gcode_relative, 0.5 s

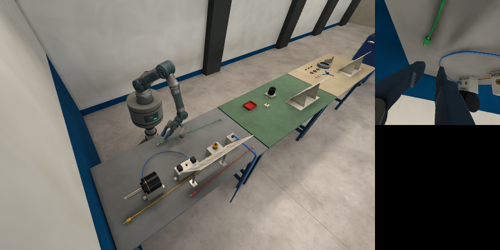R 511 -9 106, 16 -76 -63, 98 21 1, 28. Base. Camera 1373 -310 1196, -60 36 -72, 50 87 2

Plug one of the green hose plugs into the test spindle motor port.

G91 G1 X-27.1 Y-30.9 Z-28.6 A0.1 B-0.1 C-19.0 S28.5
